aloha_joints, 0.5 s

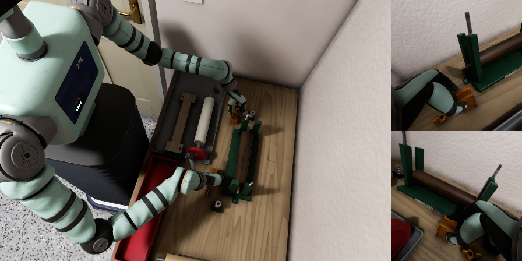R joints 30 29 -50 90 33 -55 85, 486 -58 826, 0 43 -90, 100 -3 -1, 14, tips 13 21 104, 13 57 105, 6 38 53. L joints 21 20 -4 76 62 -64 22, 533 228 826, -3 -43 -90, -100 4 1, 14, tips 11 -22 104, 12 -59 105, 5 -38 53. Torso joints 335. Base. Camera 454 -355 1795, -7 44 -90, 98 19 2
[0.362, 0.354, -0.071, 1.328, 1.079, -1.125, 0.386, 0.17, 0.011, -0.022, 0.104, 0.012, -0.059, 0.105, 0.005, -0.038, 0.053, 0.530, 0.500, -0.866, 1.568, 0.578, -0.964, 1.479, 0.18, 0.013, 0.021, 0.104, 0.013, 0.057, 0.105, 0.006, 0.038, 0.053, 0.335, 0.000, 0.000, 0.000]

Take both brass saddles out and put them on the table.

[0.361, 0.354, -0.071, 1.329, 1.079, -1.124, 0.386, 0.22, 0.011, -0.019, 0.104, 0.012, -0.061, 0.105, 0.005, -0.037, 0.053, 0.530, 0.500, -0.866, 1.569, 0.578, -0.965, 1.479, 0.22, 0.013, 0.018, 0.104, 0.013, 0.060, 0.105, 0.006, 0.037, 0.053, 0.335, 0.000, 0.000, 0.000]
